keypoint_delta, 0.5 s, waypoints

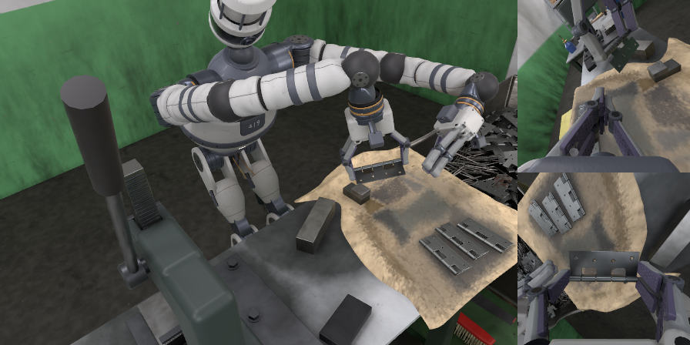R 198 541 693, 22 98 5, -98 21 4, 99. L 318 565 707, -64 43 -64, -39 54 75, 0. Camera 1487, -6 61 79, 99 10 0

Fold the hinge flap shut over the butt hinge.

R499500500493501500507498500 L465510485498502503502498497
